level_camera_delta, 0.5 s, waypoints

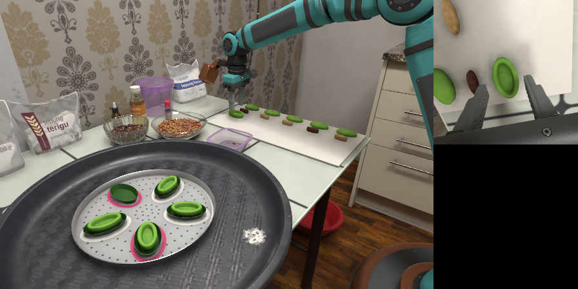R 69 389 1072, 0 100 0, -63 0 -78, 49. Camera 449, -1 46 89, 100 2 0

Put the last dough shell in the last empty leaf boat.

R499524499500498501500
